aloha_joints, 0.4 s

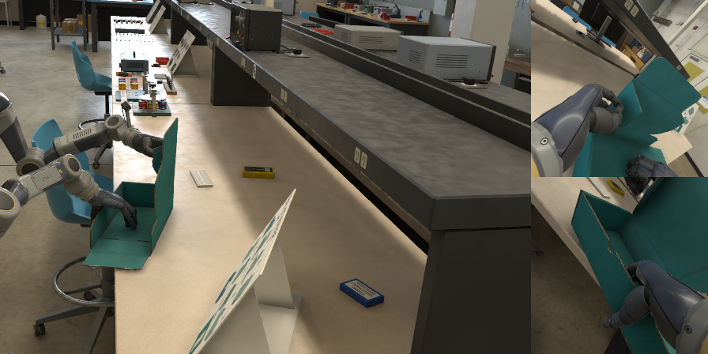R joints 71 61 -112 121 22 -59 50, 425 -163 892, 9 1 -100, 96 26 9, 89, tips 15 -5 124, 22 96 126, 6 102 125, -12 99 122, -27 96 107. L joints 8 30 -16 83 68 -58 26, 572 -26 1049, -10 -96 -26, -99 10 0, 0, tips 19 -59 112, 20 -65 123, 4 -41 120, -13 -59 122, -28 -61 109. Torso joints 607. Base. Camera 279 -1757 1623, 33 88 -33, 94 -33 7
[0.146, 0.526, -0.287, 1.449, 1.192, -1.020, 0.453, 0.00, 0.019, -0.059, 0.112, 0.020, -0.065, 0.123, 0.004, -0.041, 0.120, -0.013, -0.059, 0.122, -0.028, -0.061, 0.109, 1.240, 1.057, -1.959, 2.109, 0.386, -1.025, 0.876, 0.93, 0.015, -0.005, 0.124, 0.022, 0.096, 0.126, 0.006, 0.102, 0.125, -0.012, 0.099, 0.122, -0.027, 0.096, 0.107, 0.607, 0.000, 0.000, 0.000]

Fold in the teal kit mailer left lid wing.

[0.143, 0.531, -0.288, 1.445, 1.190, -1.018, 0.457, 0.00, 0.015, -0.039, 0.124, 0.021, -0.067, 0.125, 0.004, -0.051, 0.125, -0.013, -0.052, 0.122, -0.028, -0.054, 0.109, 1.193, 1.071, -1.960, 2.062, 0.486, -1.037, 0.844, 0.76, 0.015, -0.005, 0.124, 0.020, 0.093, 0.126, 0.011, 0.077, 0.126, -0.012, 0.100, 0.122, -0.028, 0.099, 0.105, 0.606, 0.000, 0.000, 0.000]
